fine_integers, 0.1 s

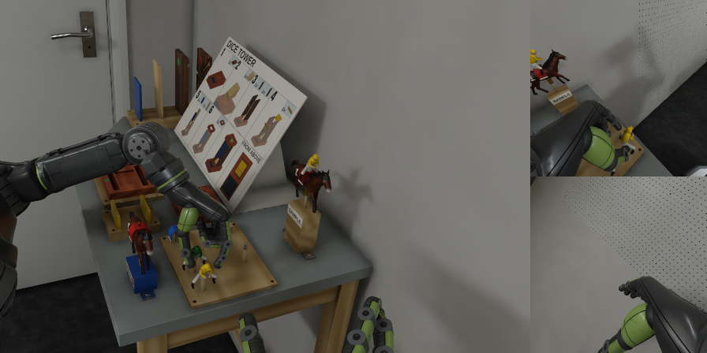R 414 26 309, 23 96 14, 90 -26 34, 96, tips 15 -12 123, 21 106 124, 4 106 125, -13 107 122, -28 104 102. L 348 385 73, -3 -45 -89, -100 6 0, 17, tips 15 -24 124, 15 -69 125, 6 -43 74, -10 -40 66, -21 -39 60. Camera 291 -293 655, 18 84 -51, 98 -15 10
41439,2577,30913,-11245,-12629,-17166,9600,1493,-1201,12307,2112,10563,12425,394,10631,12533,-1256,10666,12163,-2815,10435,10224,34758,38498,7315,18936,-20130,4453,1684,1497,-2436,12396,1545,-6914,12491,621,-4326,7419,-976,-3986,6591,-2143,-3900,6003

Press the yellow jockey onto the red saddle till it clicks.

41433,2592,30918,-11237,-12618,-17171,9600,1492,-1200,12307,2112,10562,12425,393,10631,12533,-1256,10666,12164,-2815,10434,10224,34681,38104,6510,18936,-20121,4462,1709,1509,-2403,12403,1534,-6916,12492,614,-4262,7351,-980,-3985,6585,-2126,-3900,6018
